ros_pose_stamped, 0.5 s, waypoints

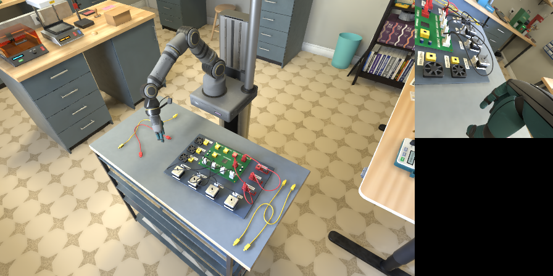R 543 75 933, -13 -1 -99, 73 68 -10, 20, tips 13 16 104, 13 62 105, 5 37 63. Base. Camera 1003 756 1758, -51 -45 -73, -62 78 -5
pose: {position: {x: 0.5426, y: 0.0749, z: 0.9330}, orientation: {x: -0.401, y: -0.914, z: 0.029, w: 0.060}}
gripper: {position: 0.0204}
thumb: {thumb_x: 0.0126, thumb_y: 0.0163, thumb_z: 0.1041}
index: {index_x: 0.0129, index_y: 0.0616, index_z: 0.1051}
middle: {middle_x: 0.0051, middle_y: 0.0370, middle_z: 0.0630}
base: {forward: 0.0000, left: 0.0000, turn_left: 0.000}

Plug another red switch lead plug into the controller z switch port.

pose: {position: {x: 0.5523, y: 0.0322, z: 0.9176}, orientation: {x: -0.449, y: -0.889, z: 0.029, w: 0.080}}
gripper: {position: 0.0207}
thumb: {thumb_x: 0.0126, thumb_y: 0.0161, thumb_z: 0.1040}
index: {index_x: 0.0125, index_y: 0.0624, index_z: 0.1051}
middle: {middle_x: 0.0050, middle_y: 0.0370, middle_z: 0.0633}
base: {forward: 0.0000, left: -0.0001, turn_left: 0.000}
